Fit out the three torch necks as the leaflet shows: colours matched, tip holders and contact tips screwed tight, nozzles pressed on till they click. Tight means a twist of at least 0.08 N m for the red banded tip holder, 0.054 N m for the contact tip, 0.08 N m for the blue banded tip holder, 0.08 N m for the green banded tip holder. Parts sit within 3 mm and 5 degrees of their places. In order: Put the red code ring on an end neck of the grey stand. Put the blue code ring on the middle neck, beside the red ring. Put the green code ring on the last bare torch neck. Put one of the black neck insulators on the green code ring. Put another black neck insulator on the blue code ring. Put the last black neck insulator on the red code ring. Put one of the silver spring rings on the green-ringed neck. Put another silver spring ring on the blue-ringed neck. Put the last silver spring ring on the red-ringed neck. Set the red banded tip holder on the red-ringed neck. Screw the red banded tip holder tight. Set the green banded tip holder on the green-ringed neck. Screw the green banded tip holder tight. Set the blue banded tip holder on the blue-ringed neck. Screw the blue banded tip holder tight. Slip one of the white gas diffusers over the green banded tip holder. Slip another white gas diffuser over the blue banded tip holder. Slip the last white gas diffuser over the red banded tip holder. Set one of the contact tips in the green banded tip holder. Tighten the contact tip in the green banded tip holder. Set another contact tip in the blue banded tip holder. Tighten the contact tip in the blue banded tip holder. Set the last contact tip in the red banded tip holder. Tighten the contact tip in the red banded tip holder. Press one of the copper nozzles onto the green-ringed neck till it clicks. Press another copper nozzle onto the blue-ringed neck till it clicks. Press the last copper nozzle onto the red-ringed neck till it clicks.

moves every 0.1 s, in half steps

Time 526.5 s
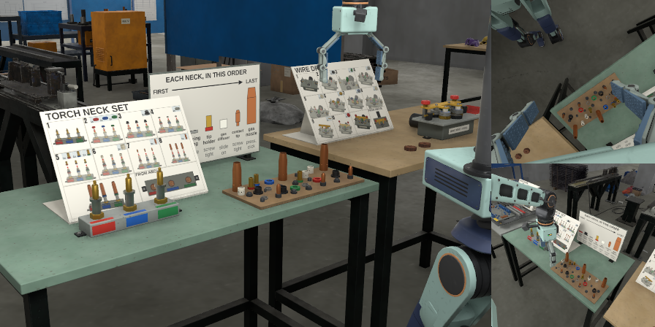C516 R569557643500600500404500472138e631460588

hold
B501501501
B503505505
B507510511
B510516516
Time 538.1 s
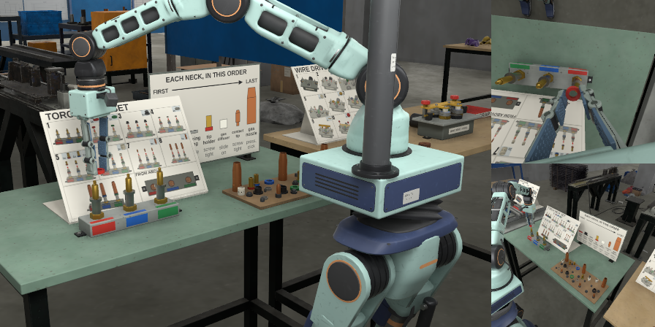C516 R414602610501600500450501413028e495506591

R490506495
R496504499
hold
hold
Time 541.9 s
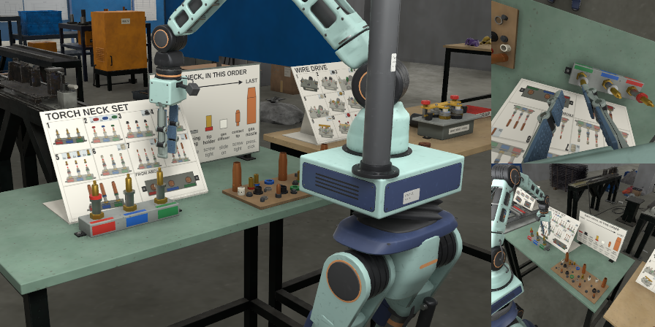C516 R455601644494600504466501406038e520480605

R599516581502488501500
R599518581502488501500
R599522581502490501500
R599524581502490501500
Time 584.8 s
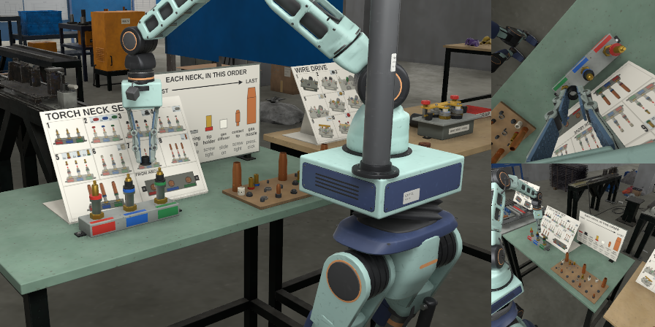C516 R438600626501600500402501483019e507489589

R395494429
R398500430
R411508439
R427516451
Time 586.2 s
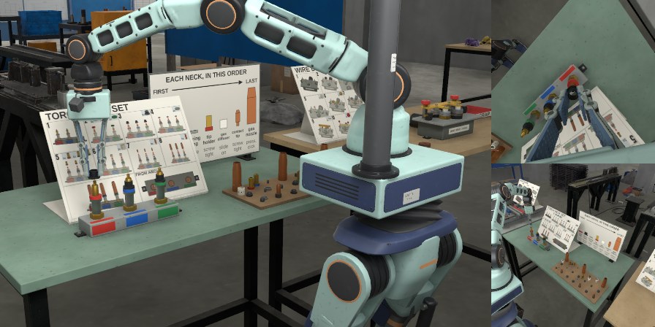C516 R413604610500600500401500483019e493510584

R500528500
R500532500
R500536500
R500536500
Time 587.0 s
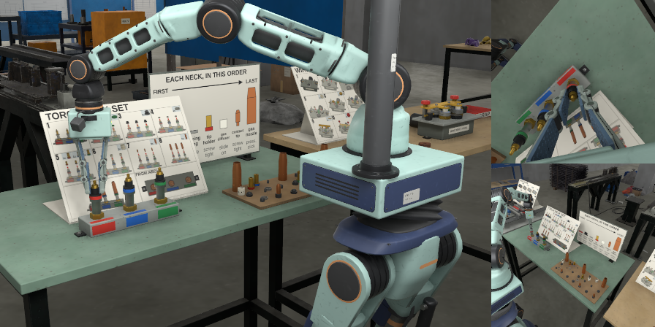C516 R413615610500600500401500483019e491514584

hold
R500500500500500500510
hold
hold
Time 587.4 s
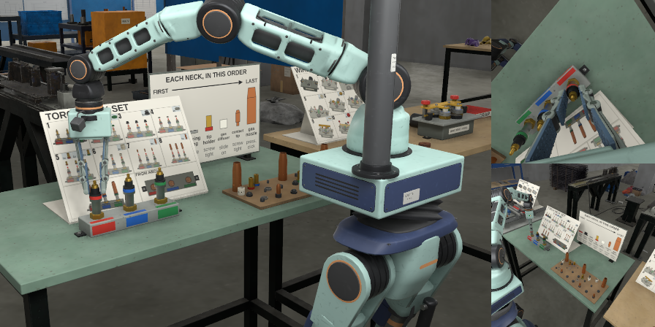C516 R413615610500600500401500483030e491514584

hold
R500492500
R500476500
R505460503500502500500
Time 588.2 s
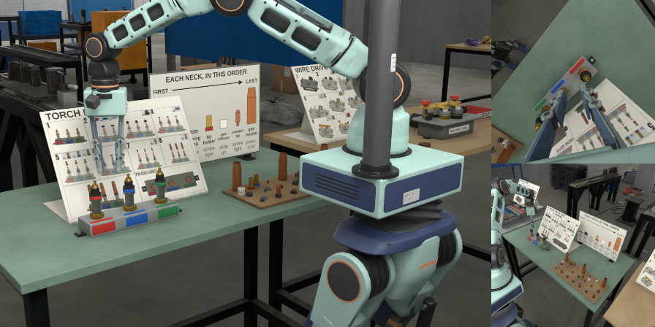C516 R424602615499600500401499489029e498501584

R604492555499512498500
R610504561499514498500e546440507
R609510557499514498500
R611516557501514498500
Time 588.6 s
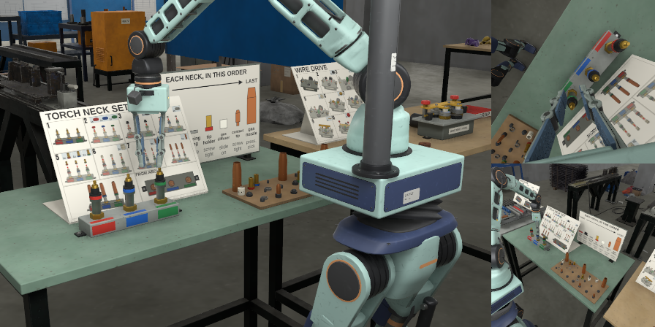C516 R448603627500600499400500499029e508487586

R613520558501514498500
R609522557499512498500
R609526557499512498500
R609528557500514500500
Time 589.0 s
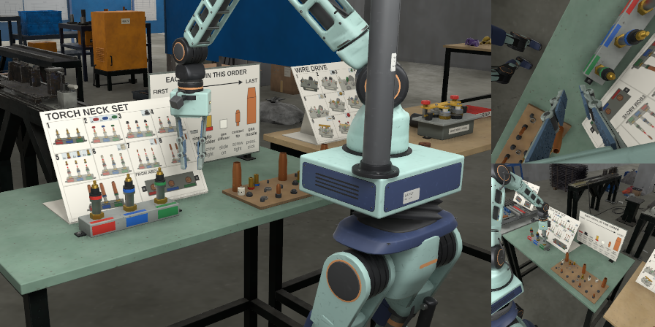C516 R472609640500600499400500508029e516480593

R608530555500514500500
R606534556501514498500
R606538556501514498500
R606544554499512498500
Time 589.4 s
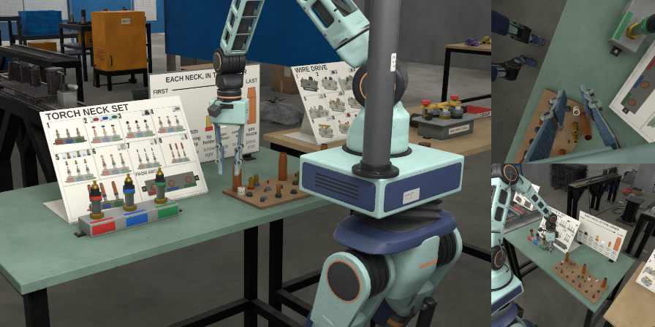C516 R496617652500600500402500519029e522478602

R603548553499512498500
R591552548500512500500
R578556537502508499500
R552546526502504499500
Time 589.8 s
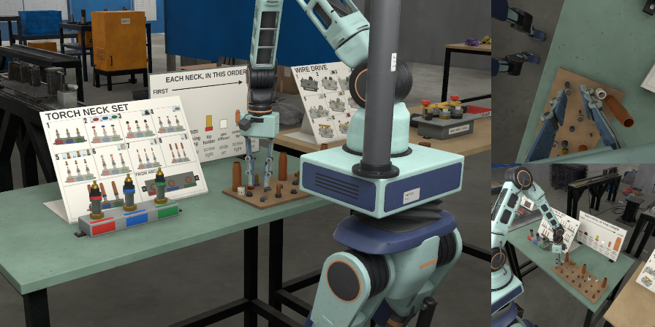C516 R514628661500600500403500526029e525481617

R527532513
R508516506
R502510501
hold
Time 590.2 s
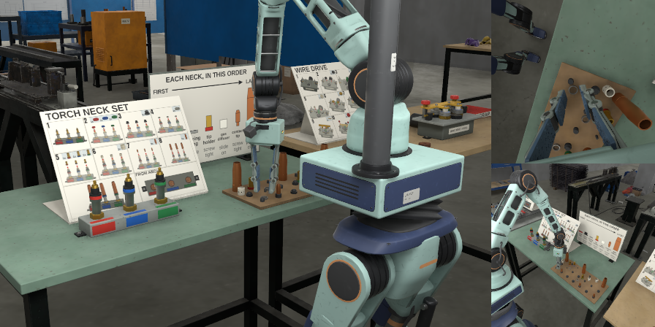C516 R516631662500600500403500526029e525484622

hold
hold
R500510500
R500520500
R500522500
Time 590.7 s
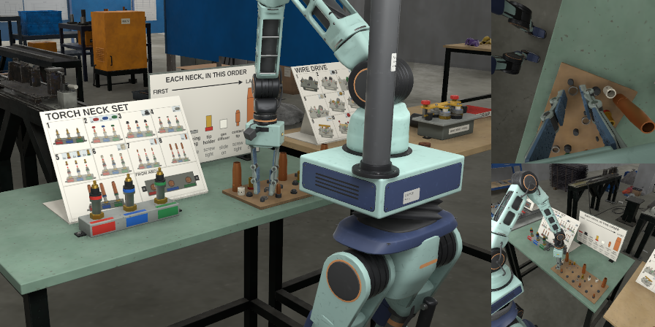C516 R516633662500600500403500526029e524486623

R500518500
R500512500
R500508500
hold
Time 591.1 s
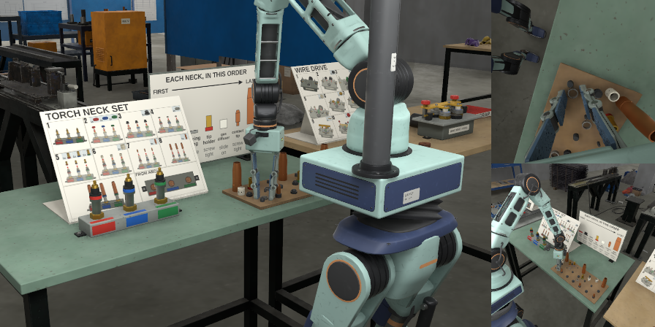C516 R516637662500600500403500526029e524488625

hold
R500500500500500500471
hold
hold
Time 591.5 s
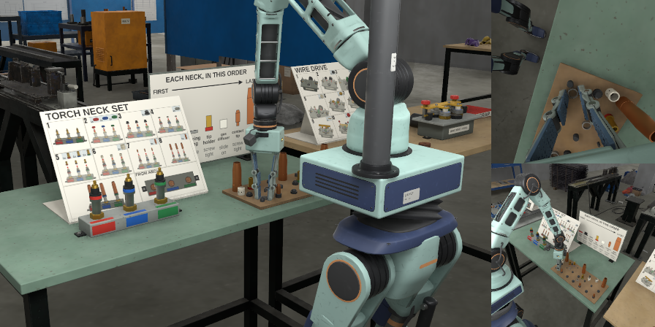C516 R516637662500600500403500526020e524488625

hold
hold
hold
hold
hold
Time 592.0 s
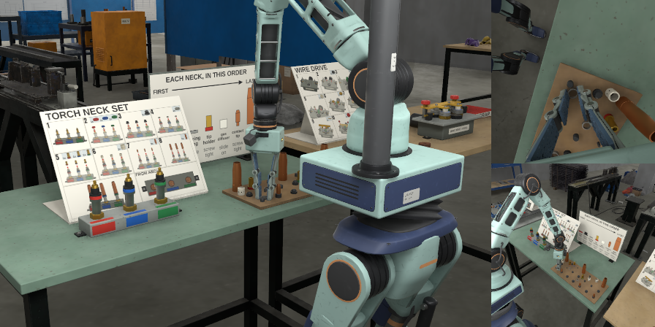C516 R516637662500600500403500526020e524488625

R500488500
R498472499
R490454495500498500500
R474440491500496500500e498470444
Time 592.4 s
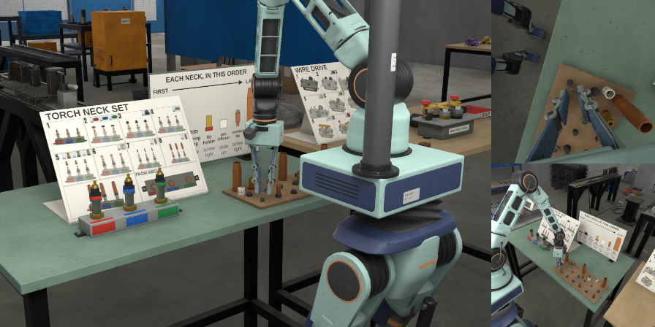C516 R515631662500600500403500526020e525484621

R444432479499494498500e487472429
R411428468499494498500e484476424
R397440462499494498500e479488431
R390450460500494500500e476498440
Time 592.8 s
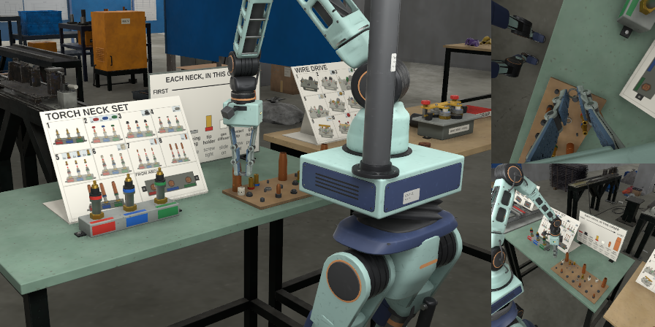C516 R498616656500600500402500521020e522479606

R387458458500494500500
R381464456500494500500
R385472457500492500500
R382474456499492502500
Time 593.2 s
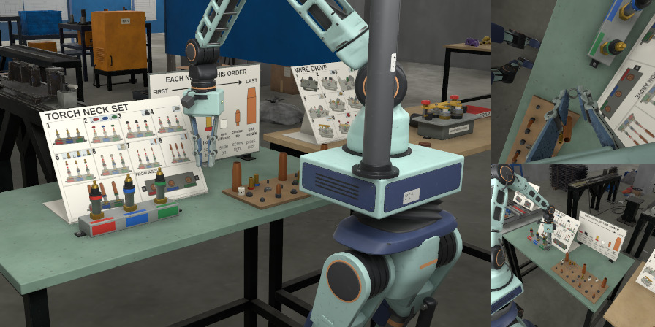C516 R474608647501600500401501517020e516481596

R385478457499494502500
R394484460501494502500
R420492470
R448498480
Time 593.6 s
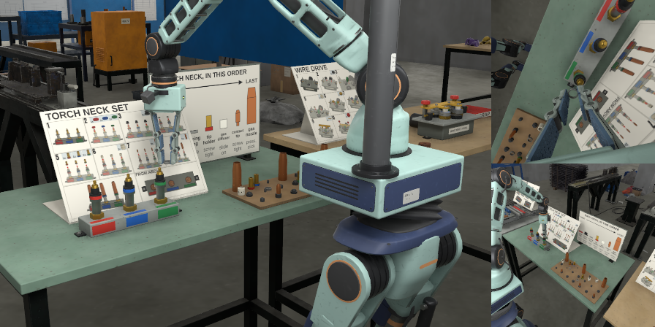C516 R452605639501600500401501513020e508488591

R472502490
hold
R498502501
hold
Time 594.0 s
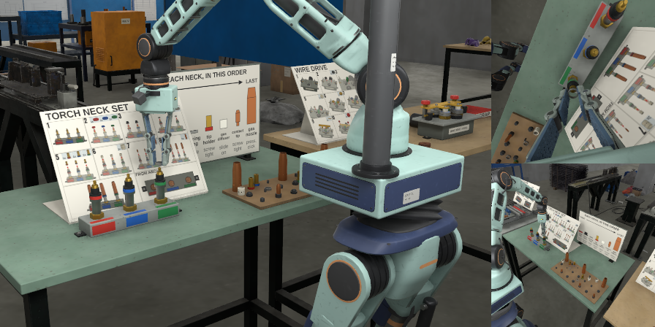C516 R448605637500600500401500513020e507489591

hold
hold
R502510499
R502518499
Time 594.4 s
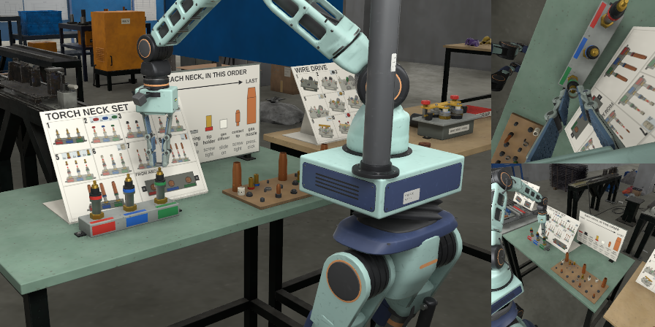C516 R448607637500600500401500513020e507490591

R500526500
R501526502
R500520500
R500512500
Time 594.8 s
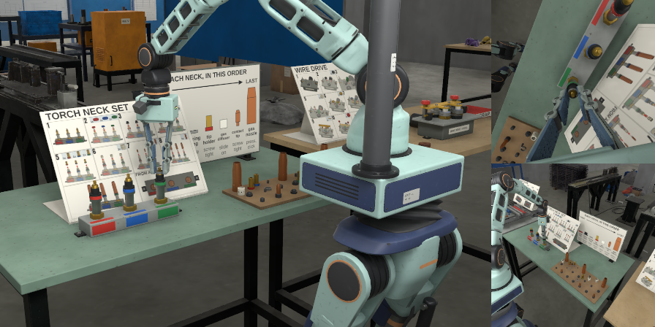C516 R448611638500600500401500513020e505492592

hold
hold
hold
R500500500500498500510
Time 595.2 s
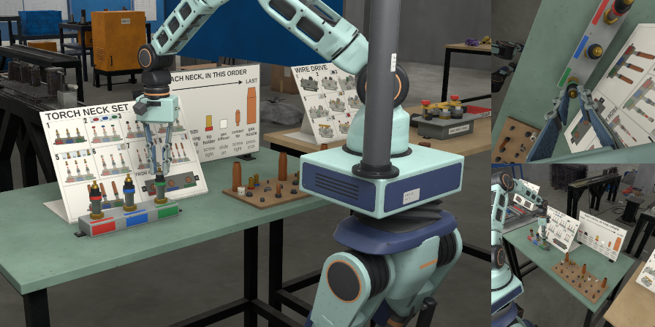C516 R448611638500600500401500513020e505492592

hold
hold
hold
R502492499
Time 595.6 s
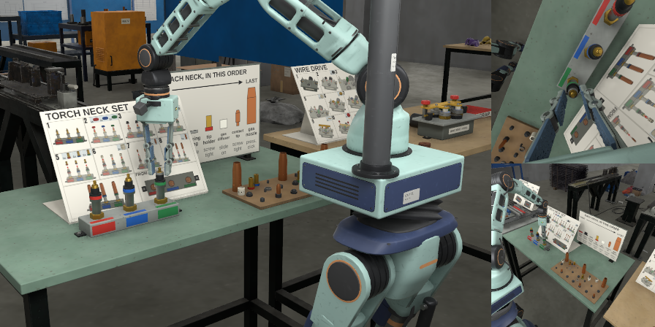C516 R448611638500600500401500512030e505492592

R504476501
R518460511500502500500
R544456529
R571460548
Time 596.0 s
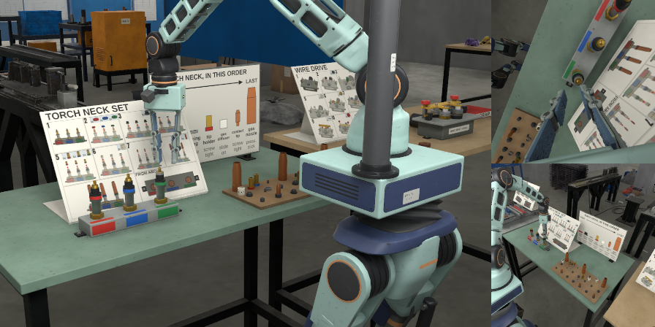C516 R455603642499600500401499513030e509487593

R596476563499502498500e542464521
R608494570499504498500e538472528
R608508570e534478536
R611518571
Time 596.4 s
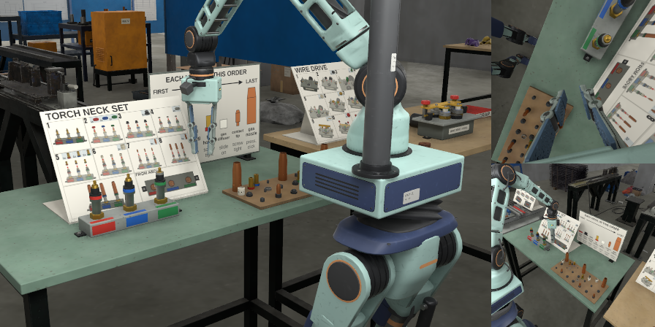C516 R478603656500600500401500514030e518480599

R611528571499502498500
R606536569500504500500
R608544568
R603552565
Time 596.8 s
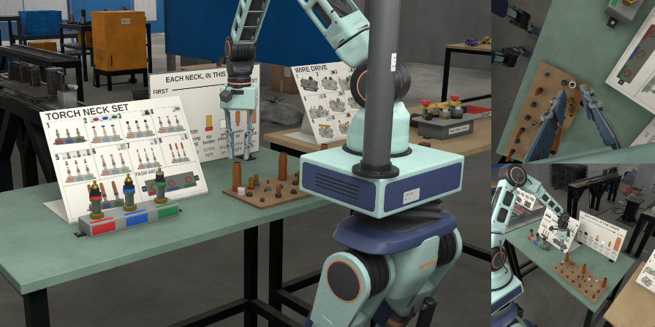C516 R501611671499600500401499516030e524479611

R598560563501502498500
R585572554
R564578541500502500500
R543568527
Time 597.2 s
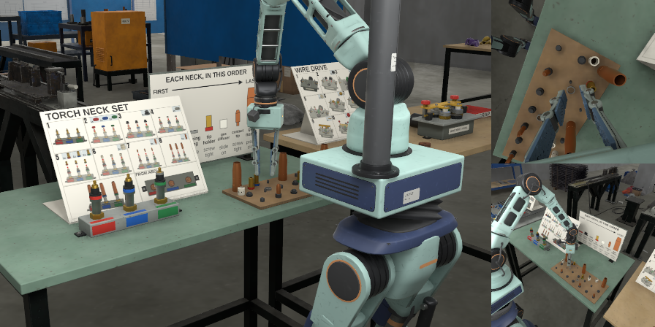C516 R518627681500600499402500517030e526487627

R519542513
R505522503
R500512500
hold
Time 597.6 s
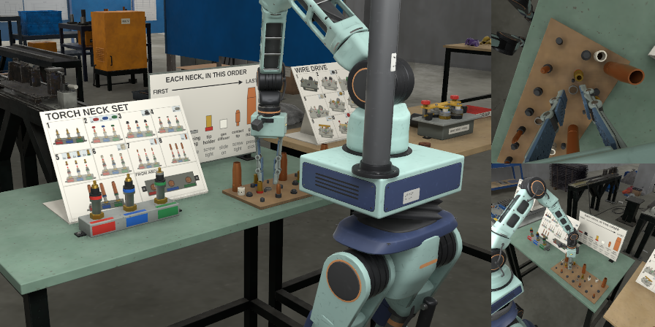C516 R519632682500600500401500517030e526491632

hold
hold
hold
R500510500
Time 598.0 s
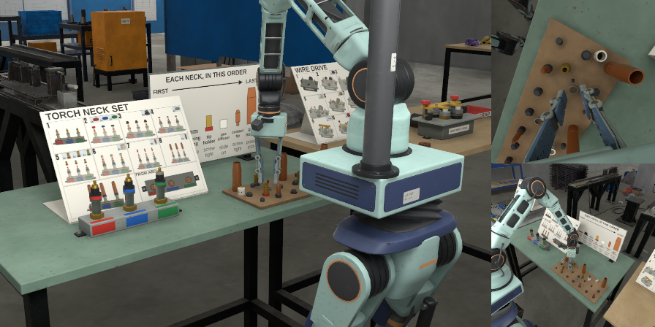C516 R519632682500600500402500517030e526491632

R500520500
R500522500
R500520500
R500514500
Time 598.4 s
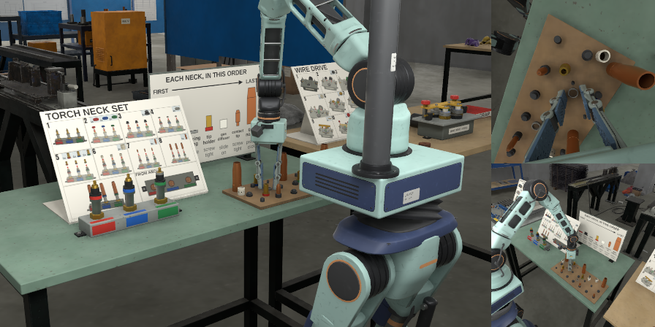C516 R519636682500600500402500517030e525493634

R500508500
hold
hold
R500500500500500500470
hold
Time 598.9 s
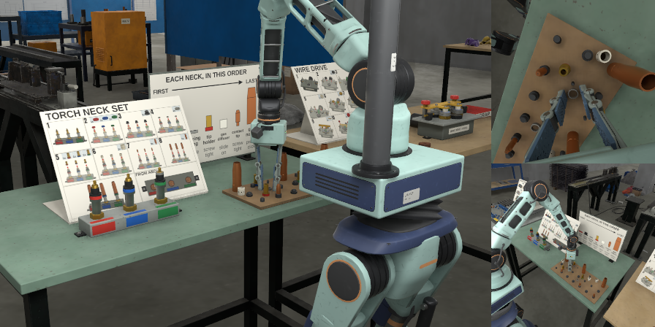C516 R519637682500600500402500517027e525494634

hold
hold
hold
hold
